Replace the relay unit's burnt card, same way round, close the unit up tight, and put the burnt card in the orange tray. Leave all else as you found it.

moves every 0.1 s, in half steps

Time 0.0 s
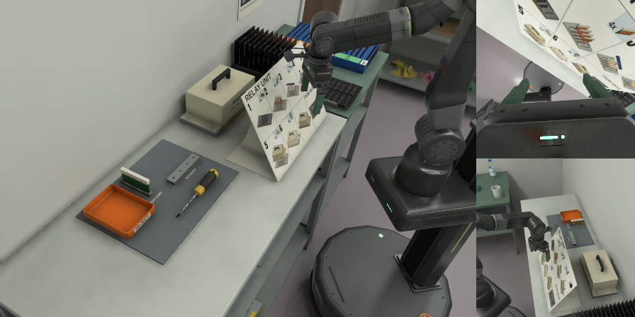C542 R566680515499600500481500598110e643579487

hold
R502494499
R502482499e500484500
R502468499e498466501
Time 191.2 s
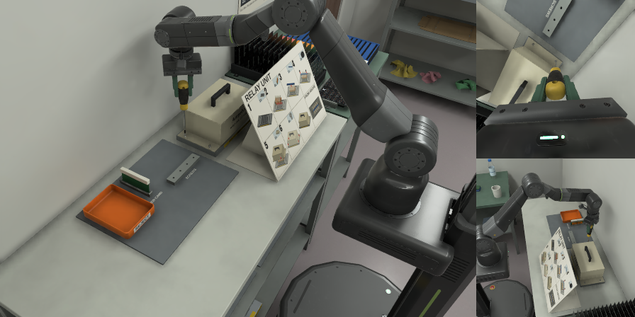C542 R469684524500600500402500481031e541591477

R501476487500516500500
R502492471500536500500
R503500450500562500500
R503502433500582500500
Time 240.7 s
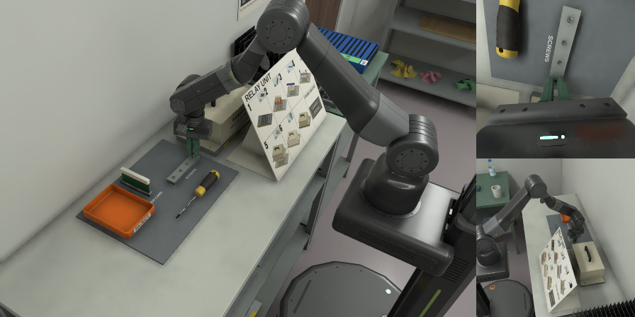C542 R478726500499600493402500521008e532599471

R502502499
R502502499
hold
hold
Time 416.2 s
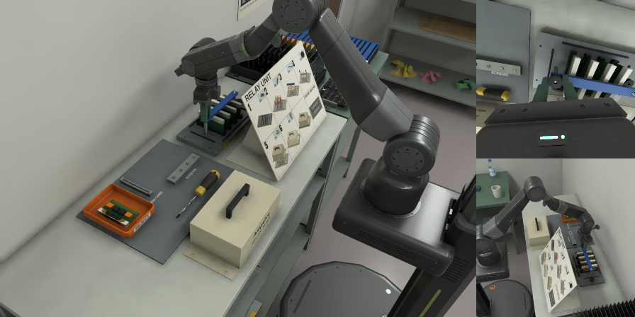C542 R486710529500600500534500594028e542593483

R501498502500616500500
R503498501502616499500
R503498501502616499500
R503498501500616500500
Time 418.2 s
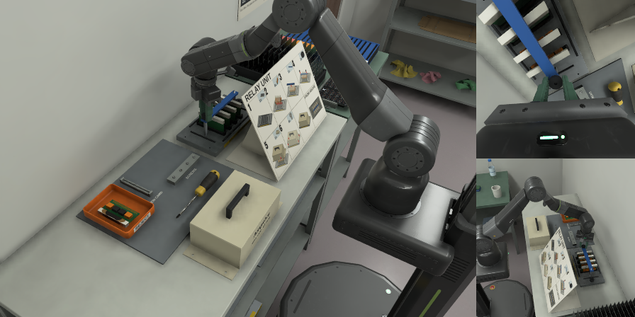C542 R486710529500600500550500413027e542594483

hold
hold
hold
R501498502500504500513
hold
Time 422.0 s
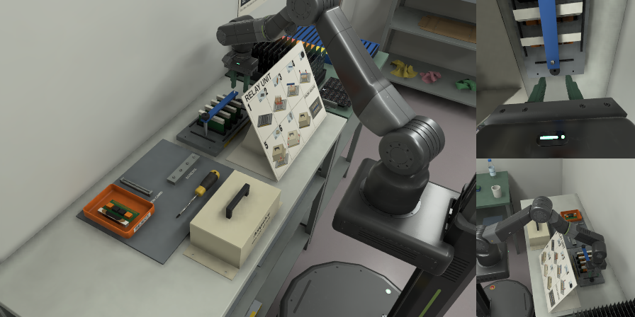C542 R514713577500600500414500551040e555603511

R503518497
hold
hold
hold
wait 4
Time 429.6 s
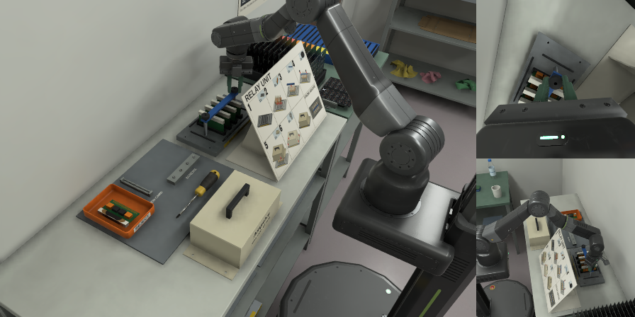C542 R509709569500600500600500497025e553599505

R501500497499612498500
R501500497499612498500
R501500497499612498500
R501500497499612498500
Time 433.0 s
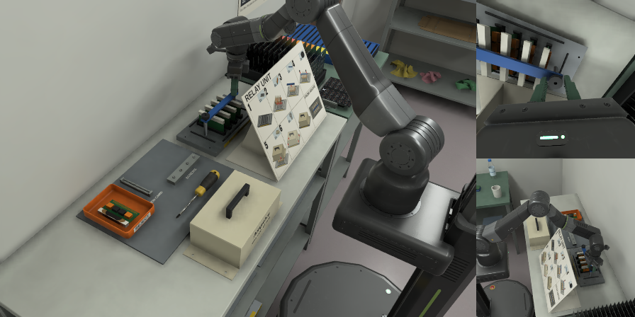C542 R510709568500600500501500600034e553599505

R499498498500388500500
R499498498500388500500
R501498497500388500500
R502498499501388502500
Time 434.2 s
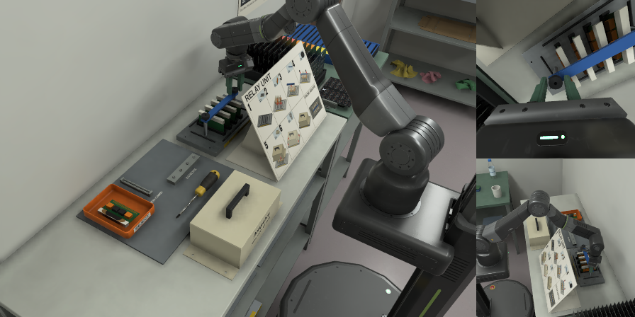C542 R510709568500600500417500444034e553599505

R499498498500500500466
hold
R501498497
hold
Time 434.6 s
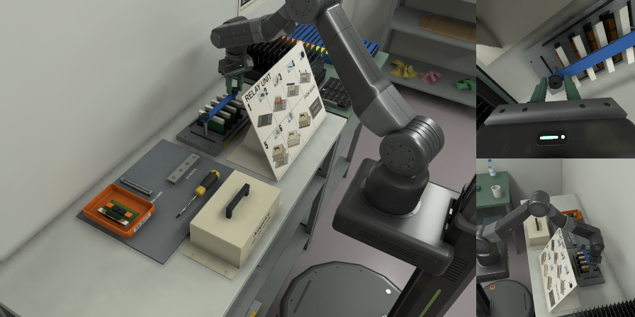C542 R509709568500600500417500444034e553599505

hold
hold
R501498497500508500500
R501498497500546500500
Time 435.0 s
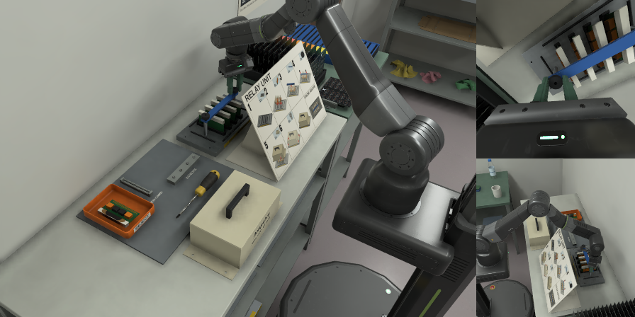C542 R509709568500600500416500446027e553599505

R501498497500588500500
R501498497500608500500
R501498497500612500500
R501498497500612500500
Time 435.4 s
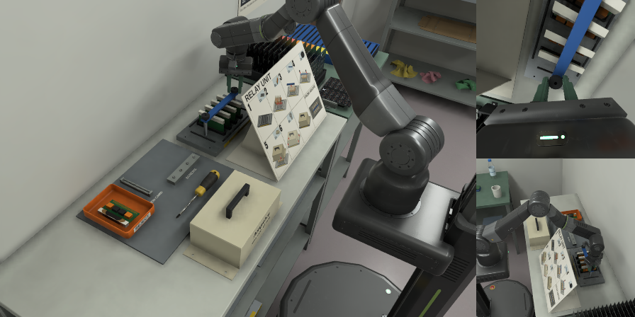C542 R509709568500600500401500516027e553599505

R501498497502612499500
R501498497502612499500
R501498497500612500500
R501498497500612500500
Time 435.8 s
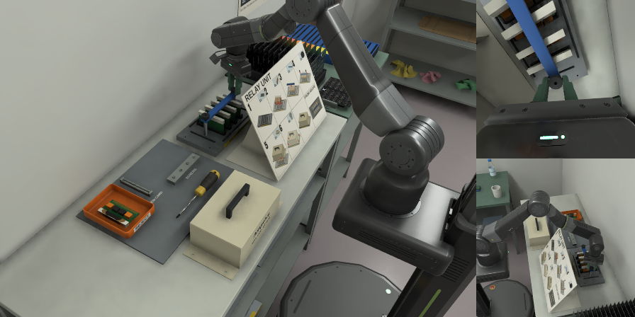C542 R509709568500600500445500584027e553598505

R501498497500612500500
R501498497500612500500
R501498497499612498500
R501498497499612498500
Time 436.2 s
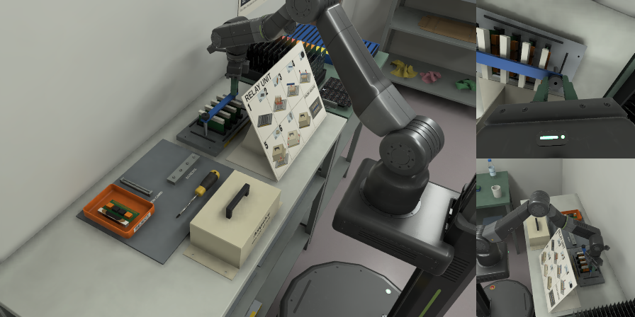C542 R509709568500600500525500597027e553599505

R501498497500612500500
R501498497500612500500
R501498497500612500500
R501498497500612500500
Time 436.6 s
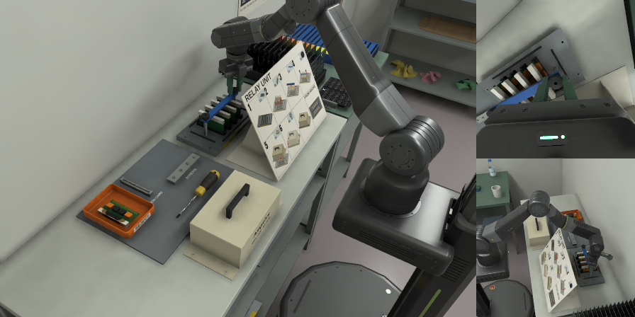C542 R509710568500600500589500546027e553599505

R501498497499612498500
R501498497499612498500
R501498497502612499500
R501498497502612499500
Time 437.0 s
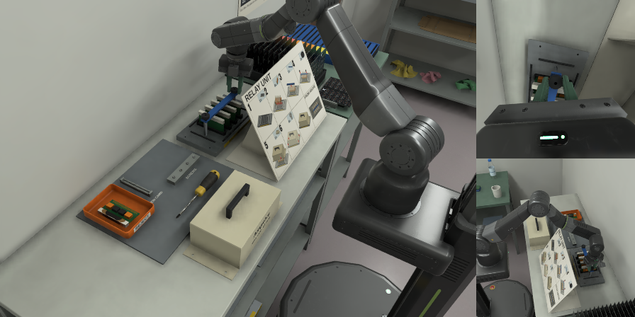C542 R509710568500600500594500466027e553598505

R501498497499612498500
R501498497499612498500
R501498497499612498500
R501498497499610498500
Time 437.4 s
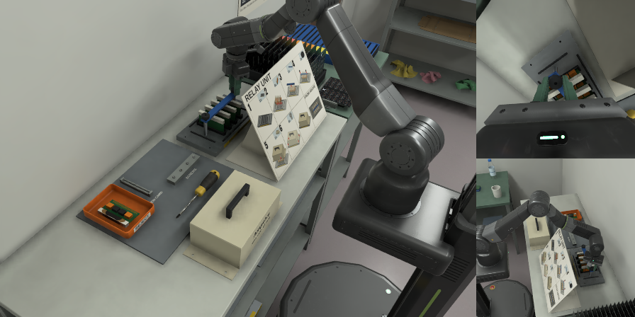C542 R509710568500600500538500407027e553599505

R501498497499610498500
R501498497500612500500
R501498497500606500500
R501498497500566500500
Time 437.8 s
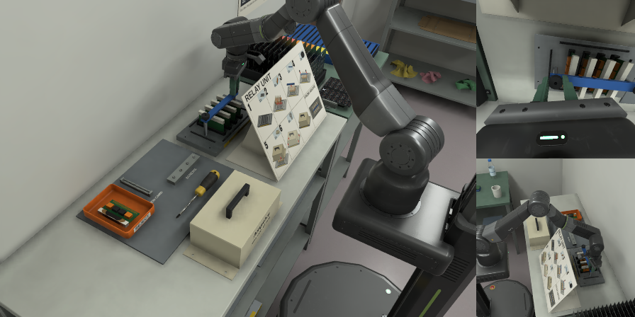C542 R509710568500600500459500409027e553599505

R501498497500524500500
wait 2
R501498497500500500510
R501498497500500500507
hold
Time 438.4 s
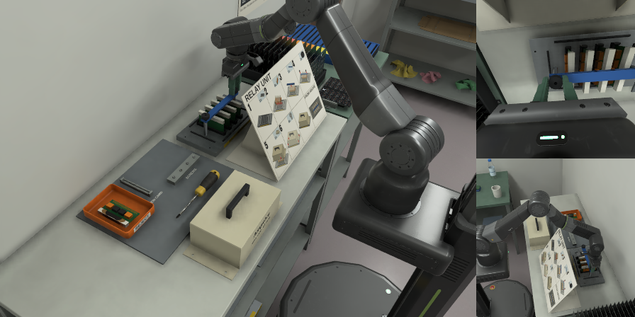C542 R509710568500600500449500414027e553599505

hold
hold
hold
R502498499500492500500
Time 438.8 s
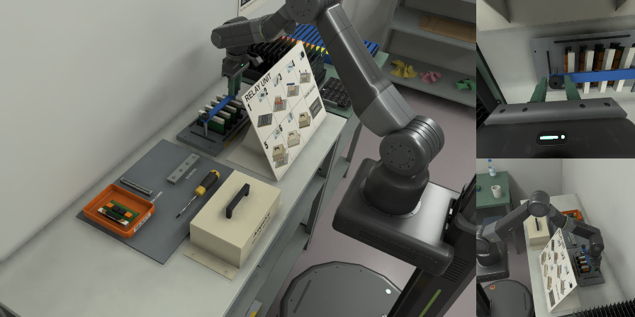C542 R509710568500600500450500413034e553599505

R502498499500454500500
R501498497500412500500
R499498498500392500500
R499498498500388500500
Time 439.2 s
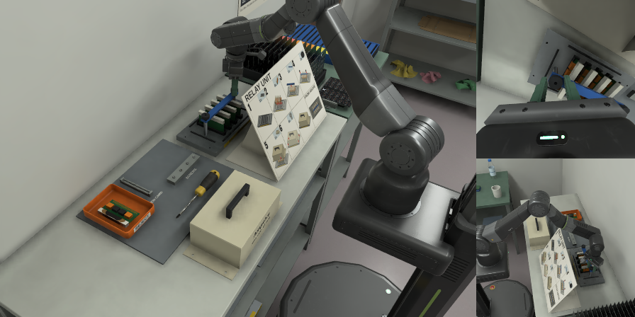C542 R509710568500600500512500401034e553599505

R501498497500388500500
R501498497498388501500
R501498497498388501500
R502500499500388500500
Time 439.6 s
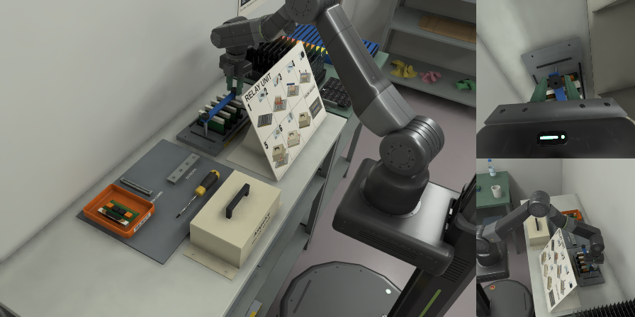C542 R509710568500600500581500442034e553599505

R502498499501388502500
R501498497501388502500
R501498497500388500500
R501498497500388500500
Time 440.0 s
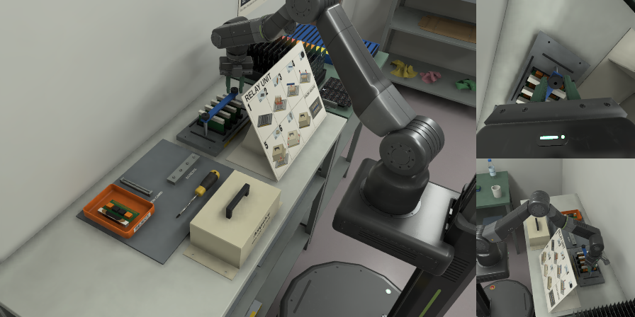C542 R509710568500600500598500521034e553599505

R501498497500390500500
R501498497500390500500
R499498498500388500500
R500498500500388500500
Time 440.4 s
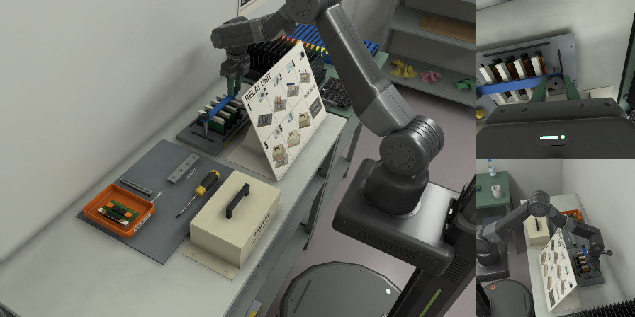C542 R509710568500600500559500581034e553599505

R502498499500388500500
R503498497500388500500
R501498497500388500500
R501498497500388500500
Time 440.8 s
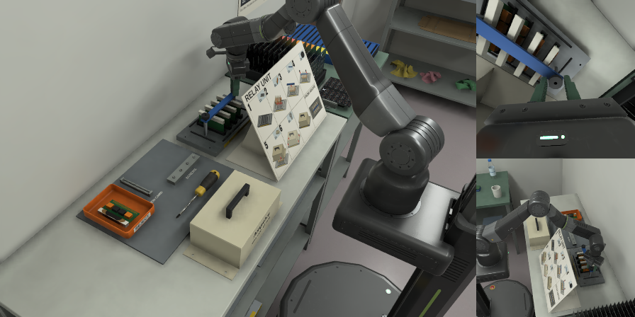C542 R509710568500600500470500595034e553599505

R501500497500388500500
R501498497500388500500
R499498498500388500500
R499498498500388500500
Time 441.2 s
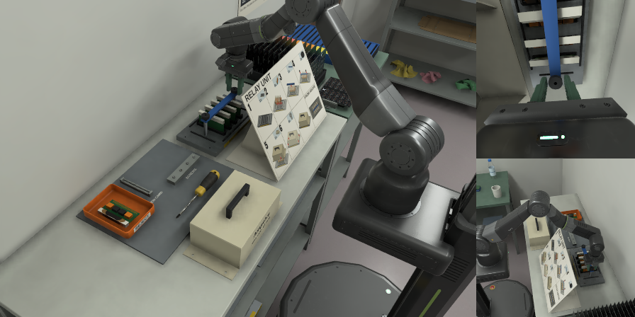C542 R509710568500600500409500542034e553599505

R502498499500388500500
R502498499499388503500
R501498497499390503500
R501498497500396500500
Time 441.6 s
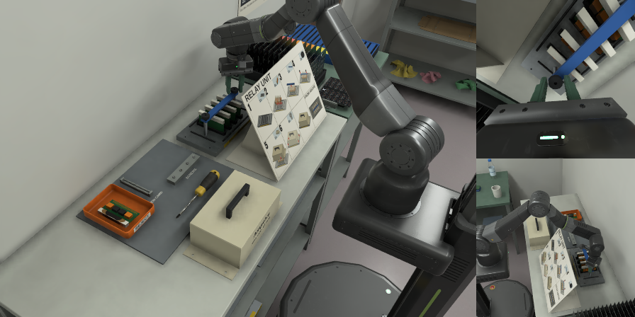C542 R509710568500600500404500471034e553599506

R501498497500434500500
R501498497500476500500
hold
R501498497500500500466
hold
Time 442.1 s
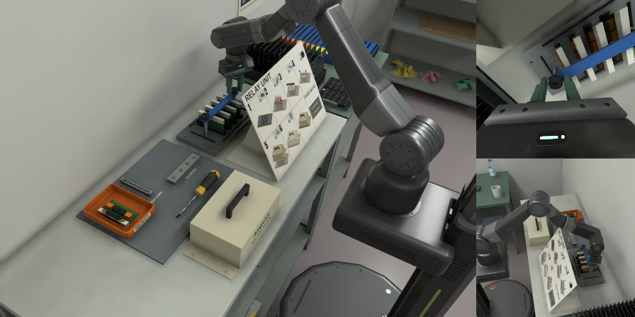C542 R510710568500600500417500444034e553599505

hold
hold
hold
hold
R500498500501508502500
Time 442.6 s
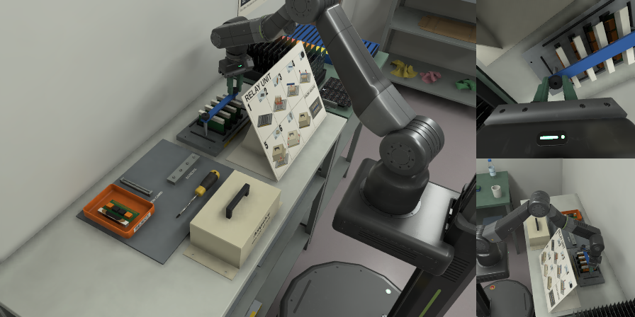C542 R510710568500600500417500444026e553599505

R500498500500546500500
R500498500502588499500
R500498500502610499500
R502498499502612499500
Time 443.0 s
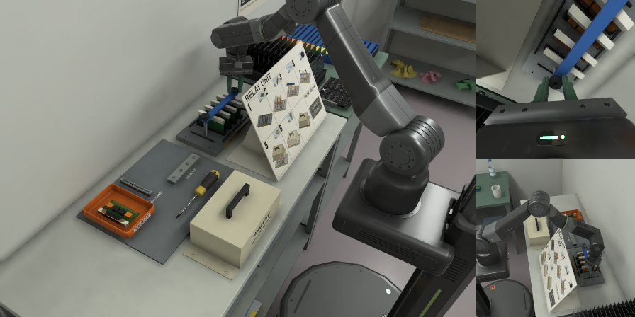C542 R509710568500600500400500495026e553599506

R502498499502612499500
R502498499502612499500
R502498499500612500500
R502498499500612500500
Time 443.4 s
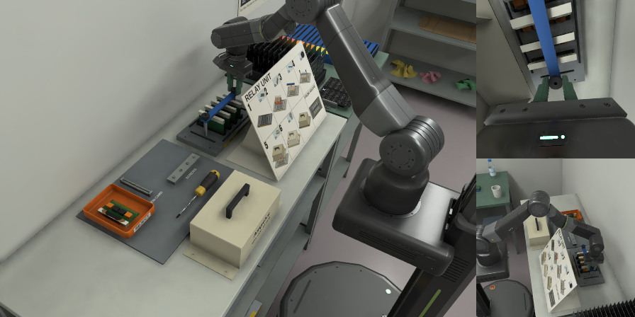C542 R509710568500600500429500570026e553599505

R502498499499612498500
R501498497499612498500
R501498497500612500500
R501498497500612500500
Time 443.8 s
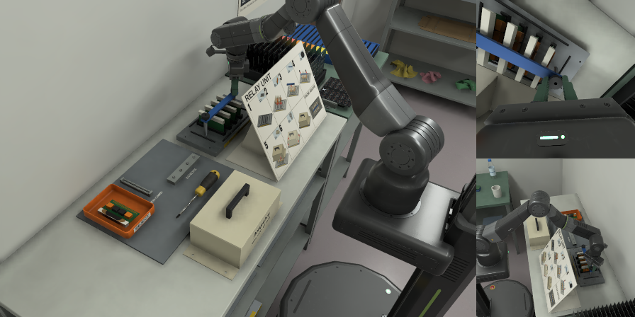C542 R509710568500600500504500600026e553599505

R502498499500612500500
R501498497500612500500
R501498497500612500500
R501498497499612498500
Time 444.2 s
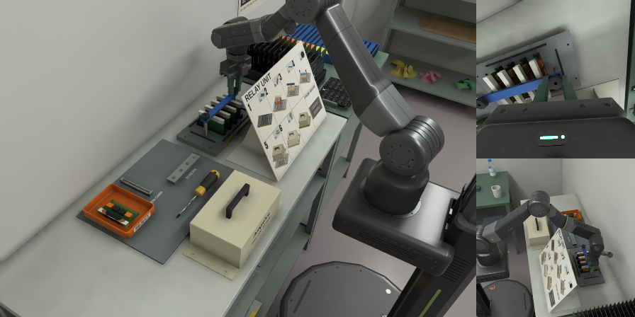C542 R509710568500600500577500564026e553599505

R501498497499612498500
R501498497502612499500
R501498497502612499500
R501498497500612500500
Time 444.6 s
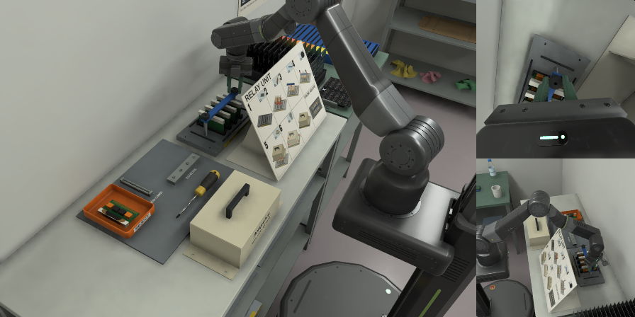C542 R509710569500600500599500486026e553599505

R501498497500612500500
R501498497500612500500
R501498497500612500500
R501498497500612500500
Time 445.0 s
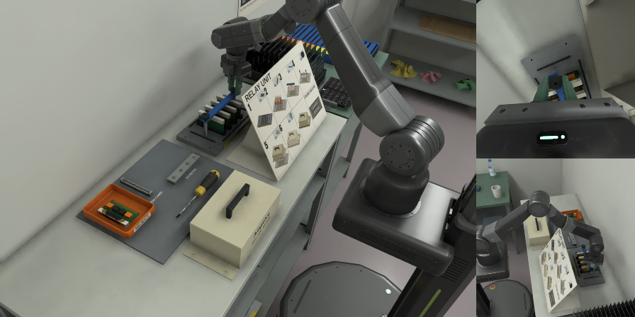C542 R510710568500600500556500417026e553599505

R501498497500612500500
R501498497500612500500
R499498498500612500500
R499498498500604500500
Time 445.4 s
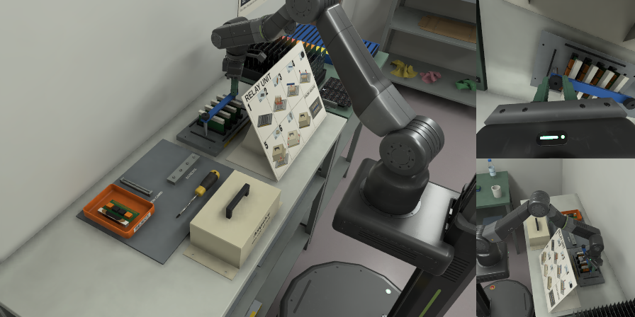C542 R510710568500600500477500403026e553599505

R499498498500566500500
R499498498500524500500
hold
hold
R501498497500500500510
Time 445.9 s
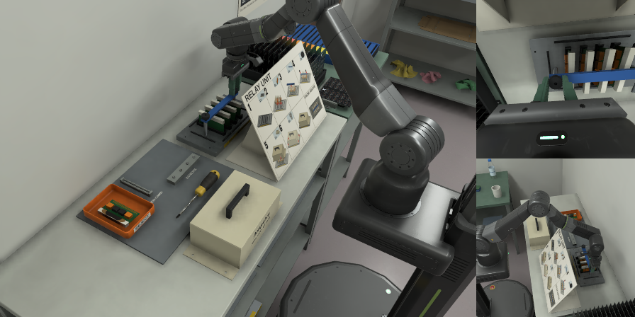C542 R510710568500600500449500414026e553599505

R501498497500500500508
hold
hold
hold
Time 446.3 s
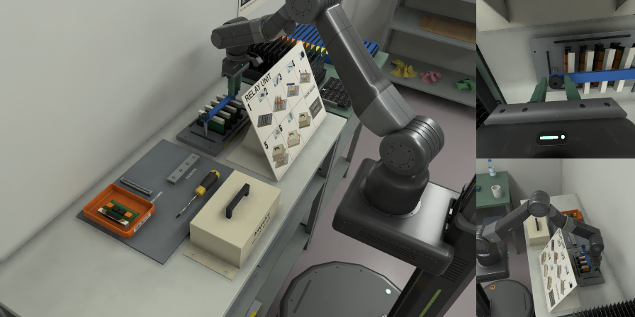C542 R509710568500600500449500414034e553599505

hold
R500498500500474500500
R500498500500430500500
R501498497500400500500
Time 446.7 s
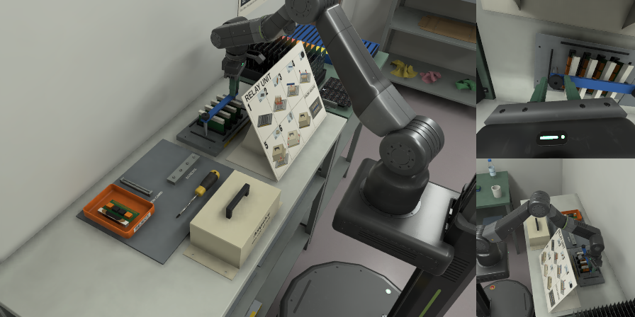C542 R509710569500600500481500402034e553599506

R501498497500390500500
R501498497500388500500
R501500497500388500500
R501498497498388501500
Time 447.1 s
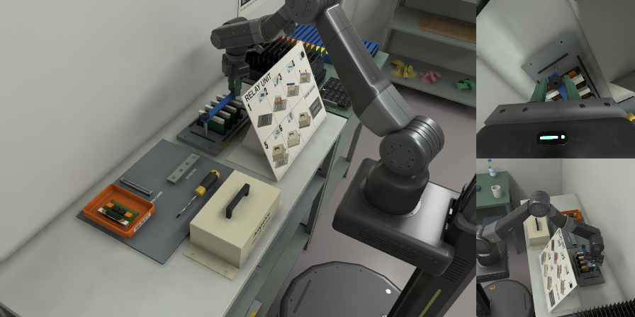C542 R509710568500600500559500420034e553599505

R501498497498388501500
R502498499500388500500
R502498499501388502500
R501498497500388500500
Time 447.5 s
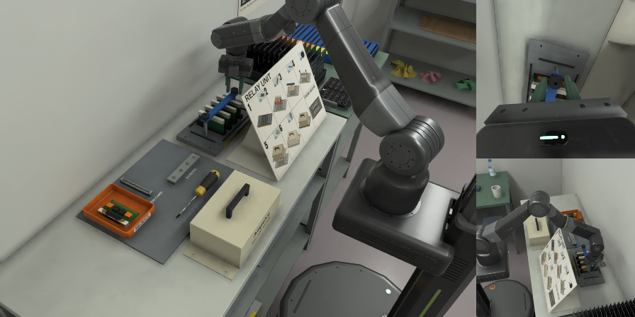C542 R510710569500600500600500490034e553599505

R501498497500388500500
R499498498500388500500
R502498499498388501500
R501498497500388500500
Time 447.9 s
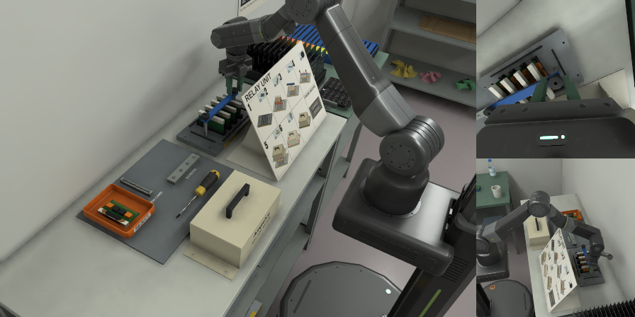C542 R510710569500600500574500567034e553599506

R501498497500390500500
R501498497500390500500
R502500499500388500500
R501498497500388500500
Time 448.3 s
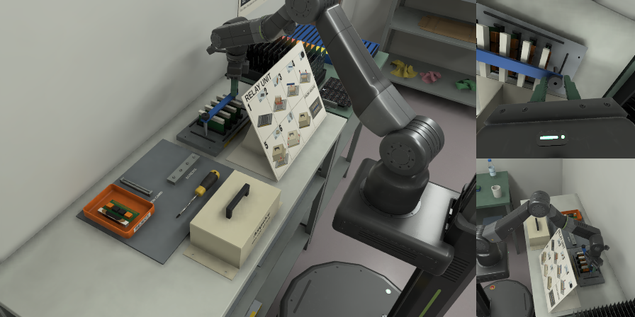C542 R510710569500600500501500600034e553599506

R501498497500388500500
R501498497500388500500
R501498497500388500500
R501498497498388501500
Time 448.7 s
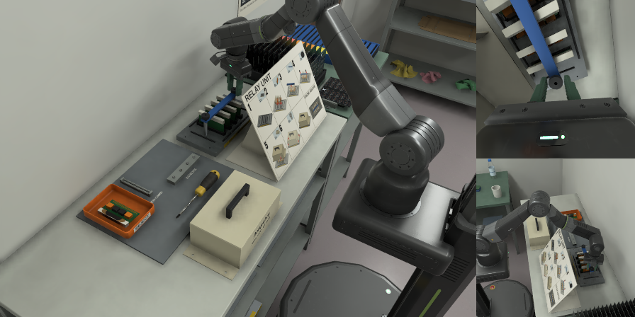C542 R510710568500600500426500568034e553599505

R499498498498388501500
R500498500501388502500
R502498499501388502500
R501498497500388500500
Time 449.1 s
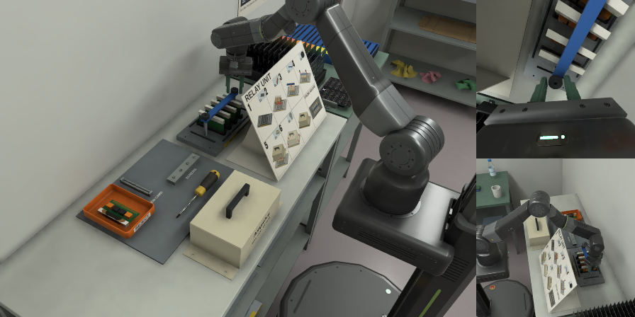C542 R510710569500600500400500491034e553599506

R501498497500388500500
R501498497500414500500
R501498497500458500500
hold
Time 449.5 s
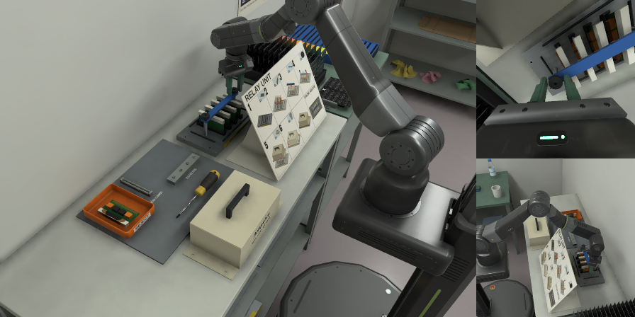C542 R509710568501600500417500444034e553599505

hold
R502498499501500502466
hold
hold
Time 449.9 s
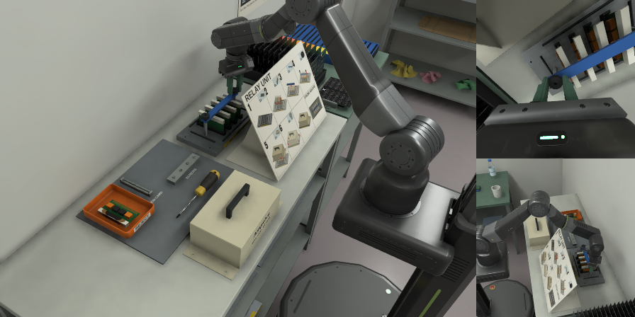C542 R509710568500600500417500444027e553599505

hold
hold
hold
R501498497500526500500
R501498497500570500500
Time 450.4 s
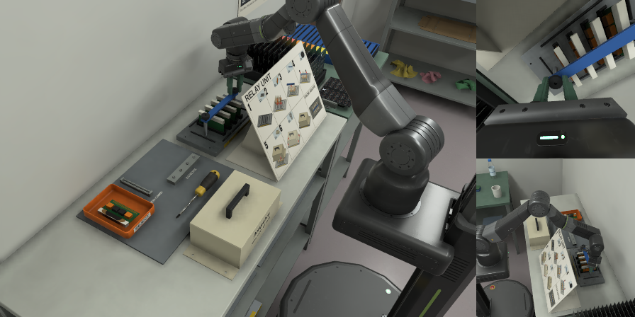C542 R509710568500600500410500456026e553599505

R501498497499600498500
R501498497499610498500
R501498497500612500500
R501498497502612499500
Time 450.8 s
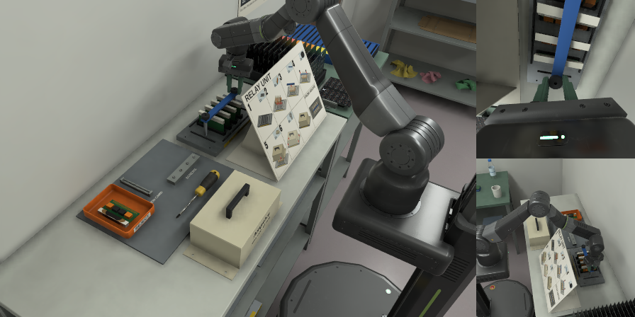C542 R509710568500600500403500526026e553599506

R501498497502612499500
R501498497500612500500
R501498497500612500500
R501498497500612500500
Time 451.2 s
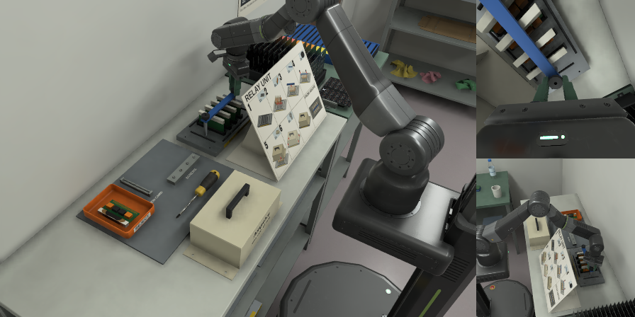C542 R510710568500600500454500589026e553599505

R501498497499612498500
R501498497499612498500
R501498497500612500500
R501498497500612500500
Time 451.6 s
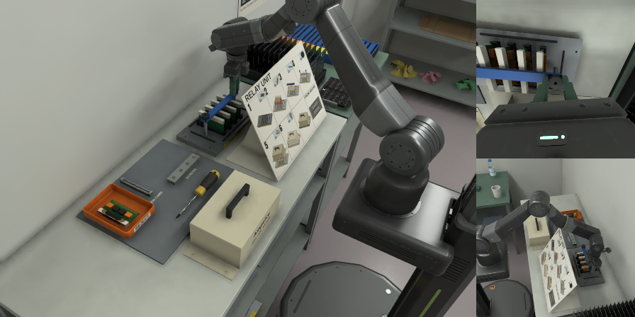C542 R510710568500600500544500590026e553599505

R501498497500612500500
R501498497500612500500
R501498497500612500500
R501498497500612500500
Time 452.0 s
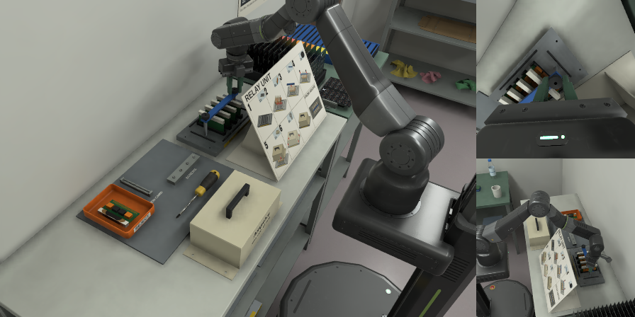C542 R509710568500600500596500527026e553599505

R501498497500612500500
R502498499499612498500
R502498499499612498500
R502498499502612499500
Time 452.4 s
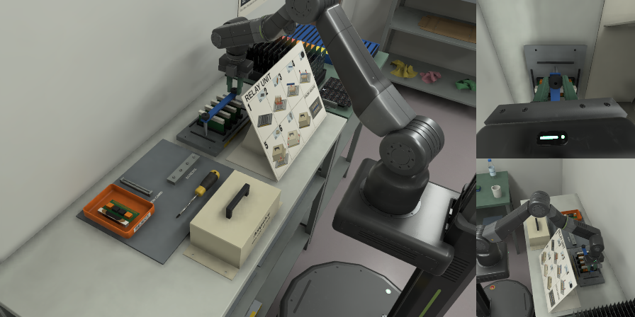C542 R509710568499600500585500447026e553599506

R502498499501612497500
R501498497501612497500
R501498497500612500500
R501498497500612500500
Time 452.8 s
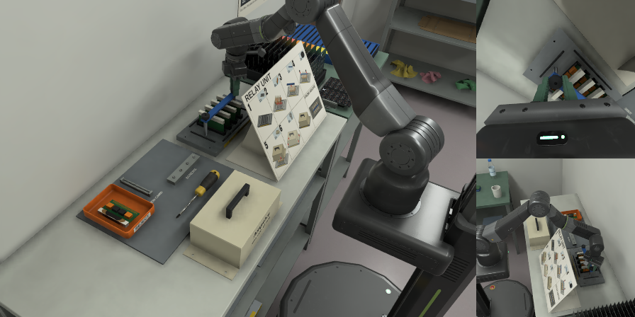C542 R509710568500600500518500402026e553599505

R501498497500612500500
R501498497499612498500
R501498497499586498500
R501498497500542500500
